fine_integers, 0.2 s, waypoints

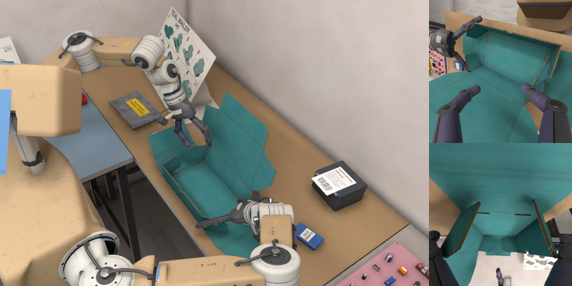R 463 -104 41, 5 74 -67, -100 6 0, 126, tips 0 -103 126, 0 104 128. L 486 68 165, 15 -47 -87, -23 84 -49, 73, tips 0 45 147, 0 -44 147. Base. Camera -59 -659 1019, 47 56 -68, 78 -62 3
46271,-10404,4056,-16639,17749,7398,12610,0,-10271,12577,0,10357,12775,48555,6807,16476,-3972,29318,-7697,7280,0,4521,14651,0,-4419,14653,0,0,0

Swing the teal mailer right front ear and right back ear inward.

46259,-10295,4026,-16641,17742,7392,12610,0,-10251,12580,0,10269,12795,48941,13445,18809,-4453,28428,-9528,7766,0,5009,14600,0,-4925,14654,-4,1,-1
